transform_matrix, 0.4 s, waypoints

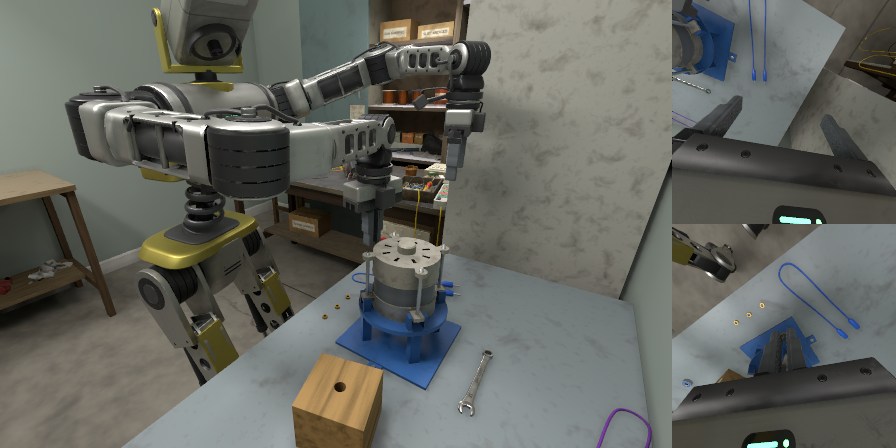R 391 32 139, 0 0 -100, 50 87 0, 9. L 518 194 259, 0 0 -100, 0 100 0, 110. Base. Camera 592 -540 426, -41 83 -39, 90 43 -2
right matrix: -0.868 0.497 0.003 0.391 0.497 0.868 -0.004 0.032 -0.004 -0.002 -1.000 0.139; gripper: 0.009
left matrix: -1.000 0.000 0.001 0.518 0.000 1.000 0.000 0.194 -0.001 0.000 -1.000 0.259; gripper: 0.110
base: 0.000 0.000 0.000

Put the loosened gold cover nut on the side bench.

right matrix: -0.417 0.909 0.001 0.378 0.909 0.417 0.001 0.037 0.000 0.002 -1.000 0.034; gripper: 0.000
left matrix: -1.000 0.000 0.001 0.518 0.000 1.000 0.001 0.194 -0.001 0.001 -1.000 0.259
base: -0.001 0.000 0.000
